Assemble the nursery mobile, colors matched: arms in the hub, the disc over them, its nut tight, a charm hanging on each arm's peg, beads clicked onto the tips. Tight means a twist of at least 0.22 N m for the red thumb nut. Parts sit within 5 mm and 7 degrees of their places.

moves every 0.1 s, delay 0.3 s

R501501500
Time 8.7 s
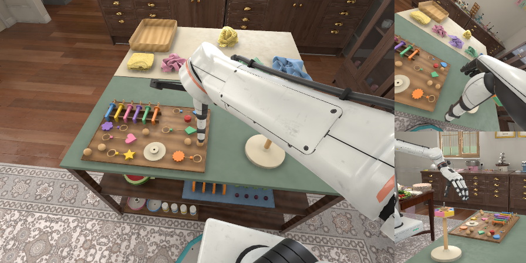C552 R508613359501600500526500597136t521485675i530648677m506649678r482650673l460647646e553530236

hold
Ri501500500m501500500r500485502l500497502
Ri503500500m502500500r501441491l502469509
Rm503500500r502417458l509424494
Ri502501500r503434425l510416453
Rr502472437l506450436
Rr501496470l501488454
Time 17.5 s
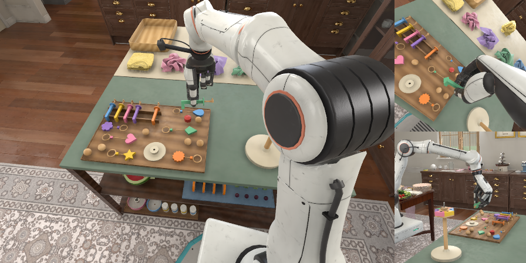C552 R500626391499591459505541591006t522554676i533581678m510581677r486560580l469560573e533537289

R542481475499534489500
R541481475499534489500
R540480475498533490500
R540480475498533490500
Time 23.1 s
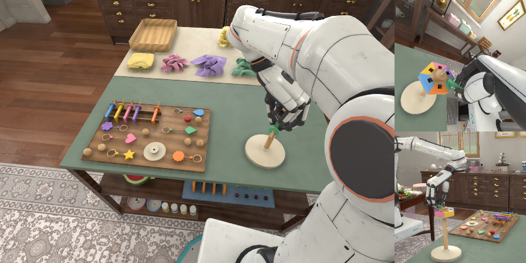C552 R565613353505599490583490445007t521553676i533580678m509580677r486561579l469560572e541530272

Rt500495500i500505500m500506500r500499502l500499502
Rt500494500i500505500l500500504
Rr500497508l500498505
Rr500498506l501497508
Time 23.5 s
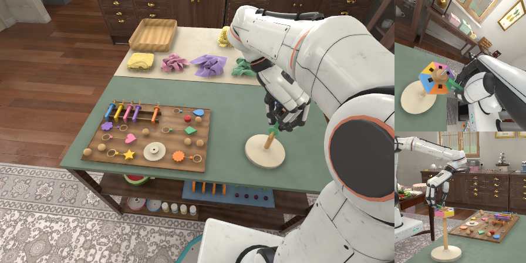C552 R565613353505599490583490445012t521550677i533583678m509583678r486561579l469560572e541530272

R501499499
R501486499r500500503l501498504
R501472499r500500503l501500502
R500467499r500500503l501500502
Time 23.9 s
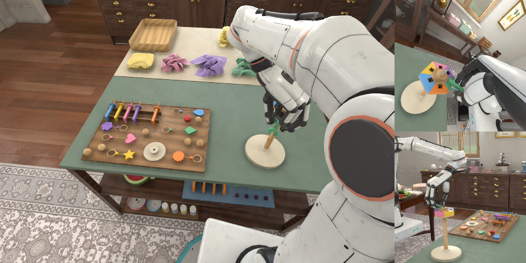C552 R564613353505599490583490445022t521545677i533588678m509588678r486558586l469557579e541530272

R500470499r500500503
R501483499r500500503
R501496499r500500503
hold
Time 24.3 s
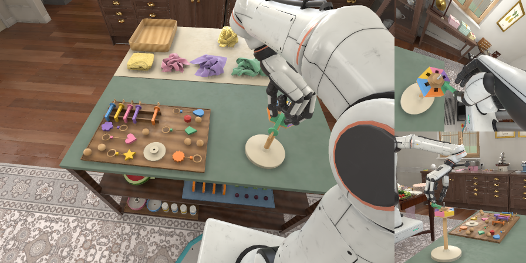C552 R565603353505599490583491445022t521545677i533588678m509588678r486558590l470556584e542530271

hold
R494493504499494502500
R486487511498485505500t501504499i500498499m500499499r500500499
R476494519497475508500t500501500i501499500m500499500r500499500
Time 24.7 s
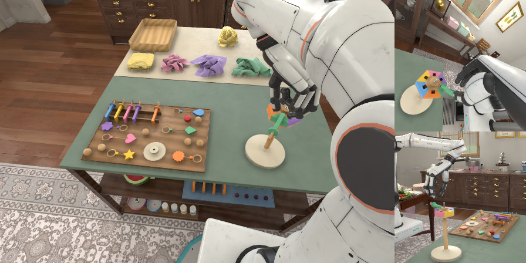C552 R565598353505599490583490445022t521545677i533588678m509588678r486557594l470556584e542530270

R469506525496467511500t500503499i500499500
R463515529496463512500t501506498i500497499m500498499r500500497l500500497
R463518530497462511500t500499500i500500501m500500501r500501500l500500501
R464519528498464511500i500501501m500500501r500500501l500500501
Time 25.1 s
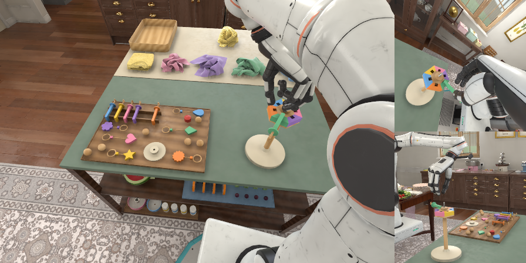C552 R558595358500599487593495464019t521547676i533587678m509587677r486557593l470556584e541530271

R468518524498469510500
R475514519499476508500
R482511513500482506500
R491506506501490504500
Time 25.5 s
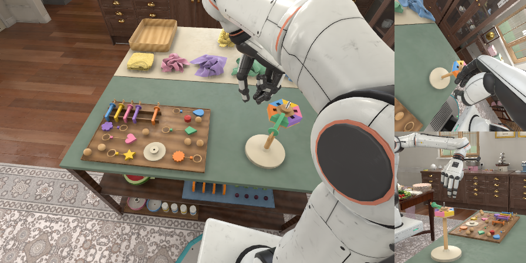C552 R542602370494597476598510518019t521547676i534587679m509587678r486557593l469556584e539531274

hold
hold
hold
hold
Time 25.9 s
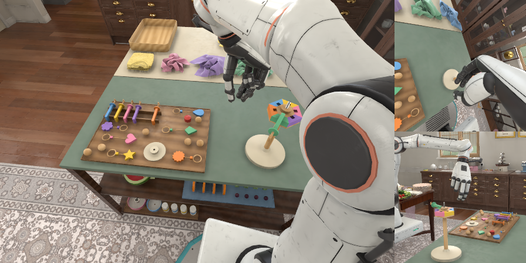C552 R534607376494595470588519544020t521546676i533587679m509587678r486557594l469556584e537531276

hold
R502500499
hold
hold
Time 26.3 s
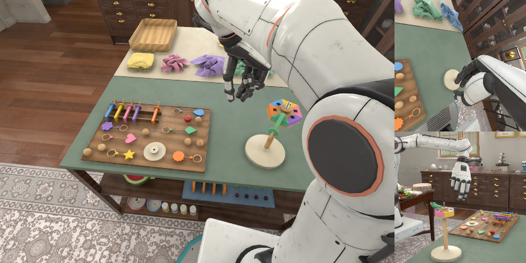C552 R534607376493596472588519544020t521546676i533587679m509587678r486557594l469556584e538531275

hold
B499504500
B495514500
B489528500
B484541499
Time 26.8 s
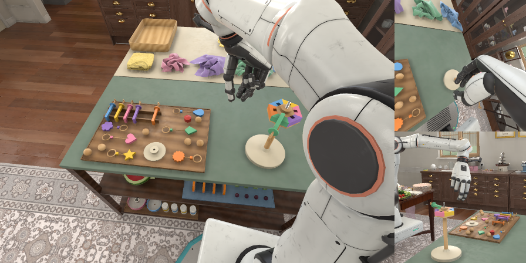C552 R534607376493596472588519544020t521546676i533587679m509587678r486557594l469556584e538531275

B482549499
B481551500
B482549500
B485541499
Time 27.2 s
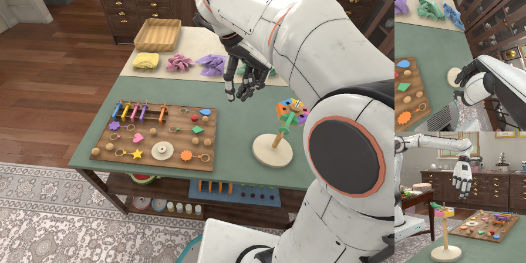C552 R534607376493596472588520544020t521546676i533587679m509587678r486557594l469556584e537531275

B489527499
B495513500
hold
hold
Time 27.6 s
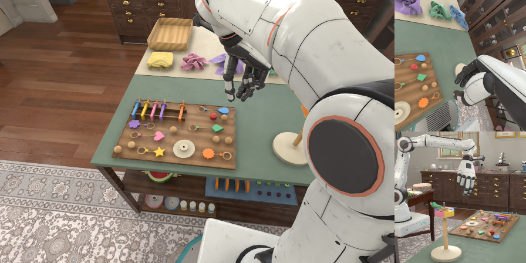C552 R534606377493596472588519544020t521546676i533587679m509587678r486557594l469556584e537531275

hold
hold
hold
hold
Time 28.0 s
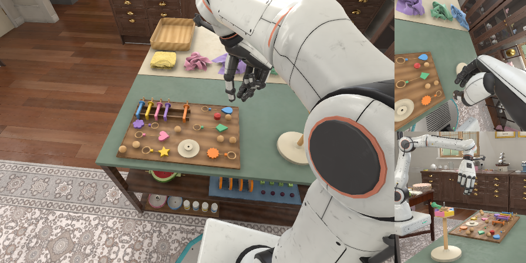C552 R535607376493596472588519544020t521546676i533587679m509587678r486557594l469556584e538531275

R492506505499492502500
R482511513498483505500
R472517520497474507500
R465521525497467509500
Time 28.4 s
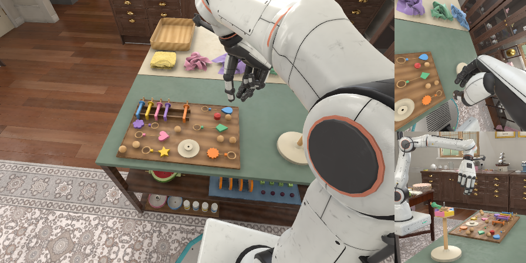C552 R534607376493596472588519544020t521546676i533587679m509587678r486557594l469556584e538531275

R461522527497464510500
R459522527498463512500
R458521527500464513500
R458520527501464513500
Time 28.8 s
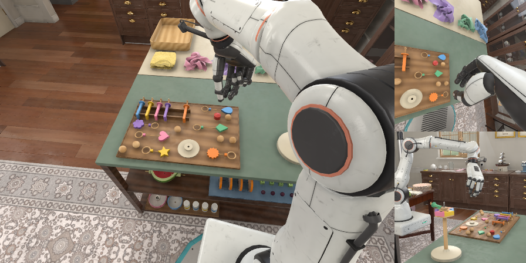C552 R523613385496593464564530571020t521546676i533587679m509587678r486557594l469556584e536533281

R457519525503464512500
R457518524505464512500
R456518523507464513500
R456519523509464513500
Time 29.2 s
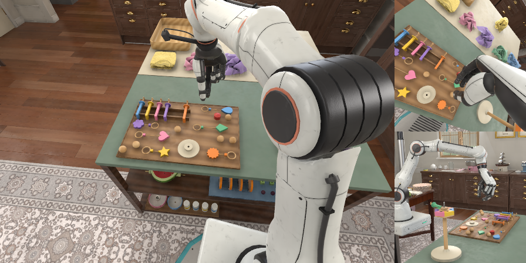C552 R505622397504591459512541591020t521546676i533587679m509587678r486557594l469556584e532539293

R456520523511465513500
R457521522512466513500
R456524521512465514500
R457526521512466514500
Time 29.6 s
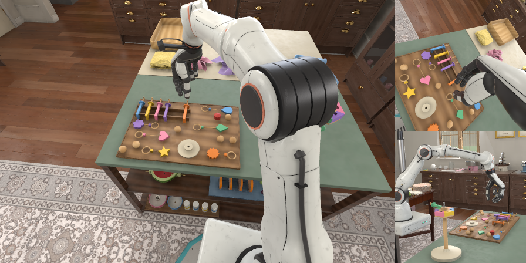C552 R486631408510594469455532583020t521546676i533587679m509587678r486557594l469556584e528546304

R458530520512468515500
R461531517511471515500
R467531513509477513500
R474529509507485510500
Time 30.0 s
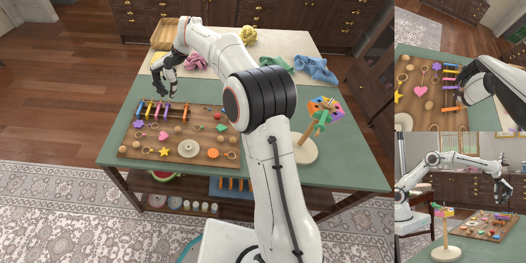C552 R467642419506599488414511550020t521546676i533587679m509587678r486557594l469556584e524558316

R482522505504491507500
R488516502502495505500
R495508500
R499503499501500501500
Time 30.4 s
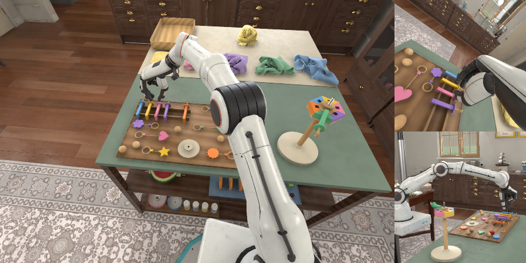C552 R453653425493600499402493520020t521546676i533587679m509587678r486557594l469556584e521575327

hold
hold
hold
hold
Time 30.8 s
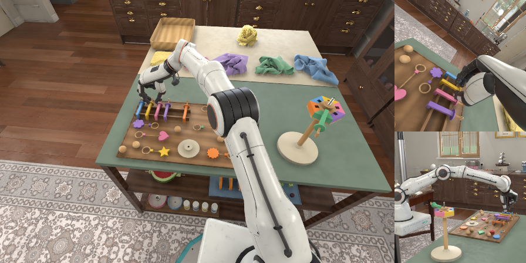C552 R449659427488599502402488513020t521546676i533587679m509587678r486557594l469556584e520579329

R501499499
hold
R500499498
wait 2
R501500499
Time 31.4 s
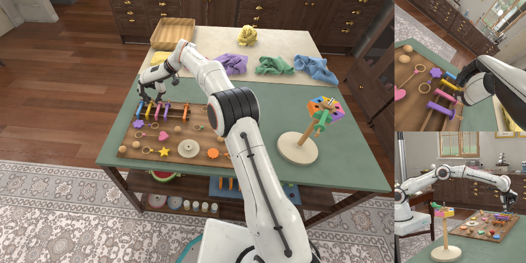C552 R448659427488599502402488513020t521546676i533587679m509587678r486557594l469556584e520579329

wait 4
R493509496
R486518493500499500500
R485523493
R490521496
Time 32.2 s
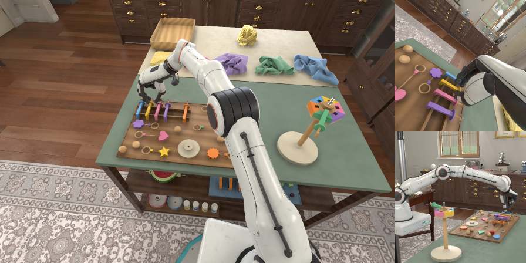C552 R448659427488599502402488513020t521546676i533587679m509587678r486557594l469556584e520579329

R494519497
R497515499
R500508499
R501503499
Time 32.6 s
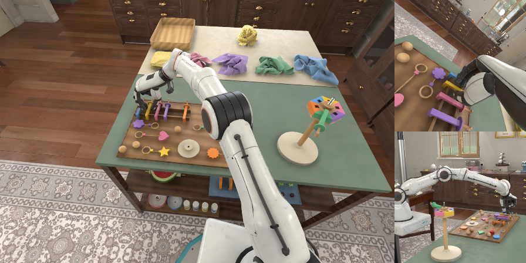C552 R442669425488599501401488512020t521546676i533587679m509587678r486557594l469556584e517583330

hold
Rm500501500
hold
Rt500501501i500496500m500497500
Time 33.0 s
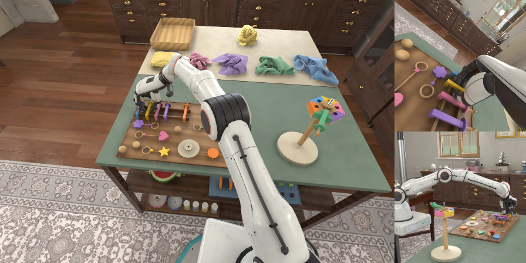C552 R442671425488599502401488512020t521546676i533587679m509587678r486557594l469556584e516585331

Rt500503500i500493499m500495500
Rt500504500i500493499m500495500
Rt500505500i500494500m500495500
Ri500496500m500495500
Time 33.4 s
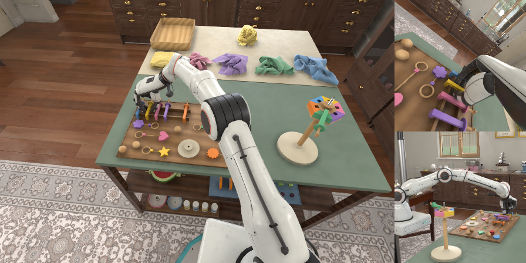C552 R442671425488599502401488512018t521546677i533585679m509585678r486557594l469556584e516585331

Rt500501500i500499500m499500500
Rt501514495i498494497m499495497r500501498l501500498
Rt503528489i497488494m499489493r500500496l501501496
Rt505537484i496483492m499484491r500500496
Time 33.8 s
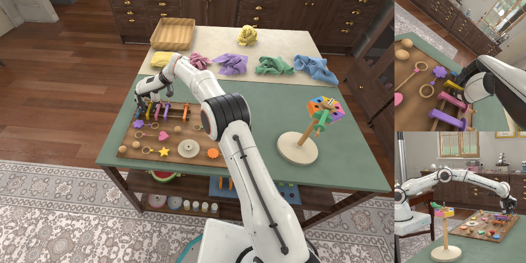C552 R442671425488599502401488512009t521549677i534579679m509580678r486557594l469556584e516585331

Ri497482493r500500496l501501496
Rt504535485m499484493r500500496l501501497
Rr500500496l500501497
Rr499501496l500501497
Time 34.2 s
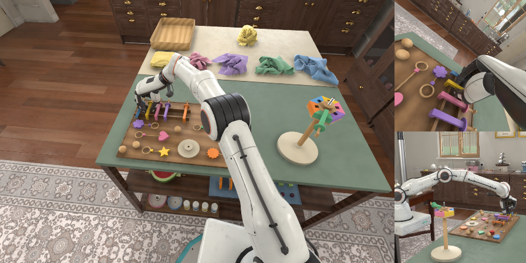C552 R442672425488599502401488512006t521552676i533579677m508579676r486557590l470557581e516585331

Rm499484492r499501496l500501497
R501499499
R501491499r500501497l500501497
R501481499
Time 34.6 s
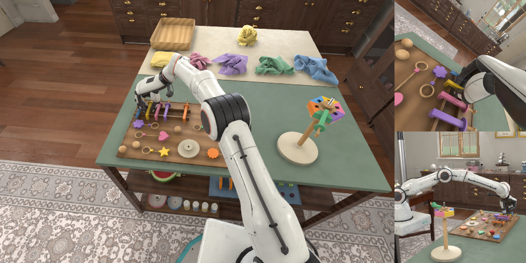C552 R442672425488599502401488512006t521552676i534578678m508579677r486558584l470558576e516585331

R503468498i496482492r500502498
R509460497
R524458495499501499500
R539463493498502498500r499502499
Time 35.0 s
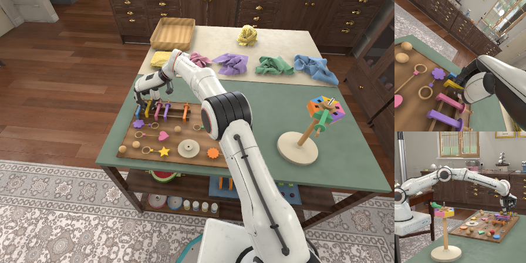C552 R442666425488599502401488512006t521552676i534578678m508579677r486559581l469559573e516583330

R548470493498502498500
R551476492498501497500
R553481492497501497500
R554483491497502497500
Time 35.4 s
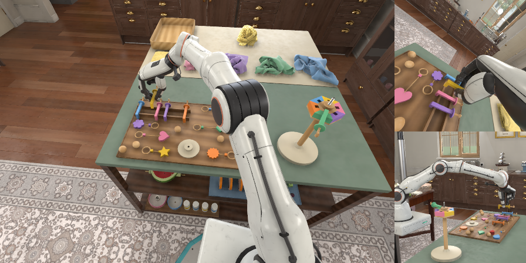C552 R454649423489599501402489514006t521552676i534578677m508579677r486561580l469559573e521571325

R555485491497502497500
R556485491497502497500
R556487491497502497500
R555487491498502496500
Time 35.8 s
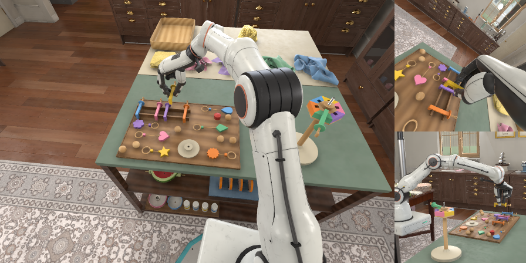C552 R474641420492600499402492517006t521552676i534578677m508579677r485561580l469559573e531560320

R555488491498503496500
R556488491498503497500
R557487490499503497500
R556486490499503497500
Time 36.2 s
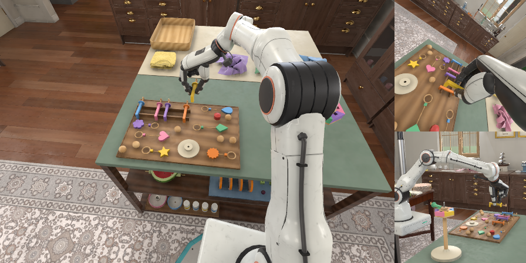C552 R501634416496600498402497521006t521552676i534578677m508579677r485561580l469559573e540553314

R555484489500504497500
R554483489501505497500
R553481488501504497500
R553480487501504497500
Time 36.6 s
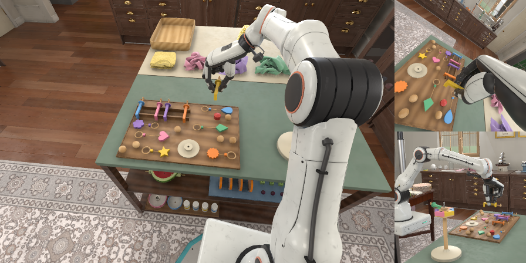C552 R522629412498600497403499526006t521552676i534578677m508579677r485561580l469559573e548548308

R553479487502505497500
R553478487503505497500
R552479486503505496500
R552479486503505496500
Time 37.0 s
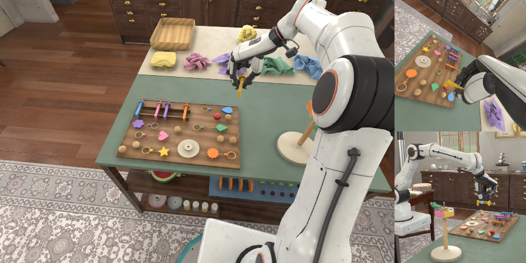C552 R548619406502600500406501533006t521552676i534578677m508579677r485561580l469559573e554543301

R552479487502505496500
R552479487502505496500
R551481487503505496500
R552481486503506496500
